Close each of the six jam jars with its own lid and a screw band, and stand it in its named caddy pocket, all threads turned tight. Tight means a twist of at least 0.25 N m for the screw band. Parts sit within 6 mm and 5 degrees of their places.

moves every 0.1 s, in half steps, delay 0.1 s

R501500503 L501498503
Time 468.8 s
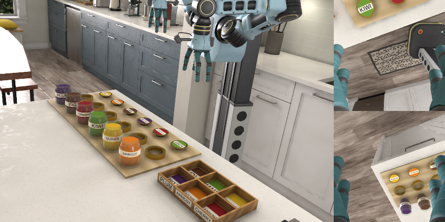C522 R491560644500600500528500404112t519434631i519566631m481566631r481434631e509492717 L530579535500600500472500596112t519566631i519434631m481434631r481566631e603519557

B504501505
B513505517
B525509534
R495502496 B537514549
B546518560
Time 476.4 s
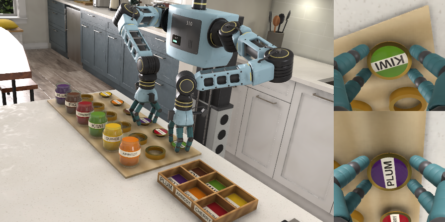C522 R488637556500600500586500552048t519468631i519533631m481532631r481467631e459549620 L521637512500600500530500404048t519532632i519468632m481467632r481534632e595562521

R479452511500494500500t500501500 L490462505t500498499i500503499m500503499r500498499
R446434524500470500500 L467442508
R409430540500442500500 L440430515501502498500i500501500m500502500
R376434552500418500500 L410428521t500499500m500501500
R359438559500408500500 L390430523
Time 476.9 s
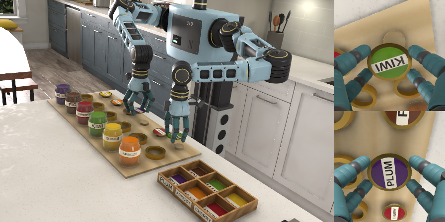C522 R478626560500600499574500568048t519468631i519532631m481532631r481468631e452543625 L515627513500600500529500404047t519531631i519469631m481468631r481533631e592563520

R351442562500404500500 L380436526
R350444564500402500500 L378438525
R348450565501402503500 L376448526e369510494
R348458565501402503500 L373458528497500501500
R343472565501402503500 L369472528
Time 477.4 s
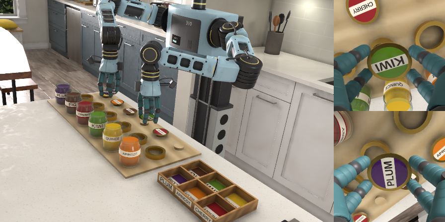C522 R447614572500600499513501599048t519468631i519532631m481532631r481468631e437539645 L490615518501600501529500404047t519531631i519468631m481468631r481533631e568568517

R343484565502402501500 L366482529
R341494566501402503500 L364492530
R343498567501402503500 L364498528
R348500565499406502500 L369500528
R360500561499414502500 L383500525
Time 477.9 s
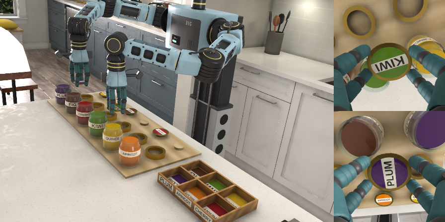C522 R414612586501600499445501583048t519468631i519532631m481532631r481468631e430542659 L461612523502600501529500404047t519531631i519468631m481468631r481533631e539568522

R403500544499440502500 L420500518
R450498523501466503500
R486498508501488503500
hold
hold
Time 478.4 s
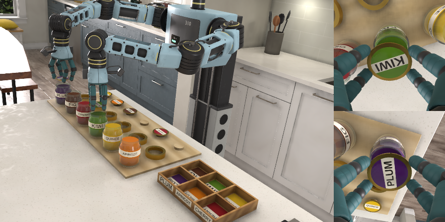C522 R398612592501600499420501560048t519468631i519532631m481532631r481468631e429545662 L447612527501600500529499404047t519531631i519468631m481468631r481533631e524565531

hold
hold
hold
L502500501
hold
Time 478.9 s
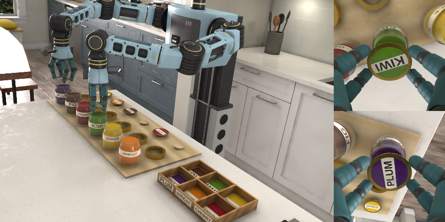C522 R398612592500600500420501560048t519468631i519532631m481532631r481468631e429545662 L447612526501600500529499404047t519531631i519468631m481468631r481533631e524565531

hold
hold
R504516500 L504516500
R504532500 L506532500
R504538500 L506538500
R503530499 L504530500
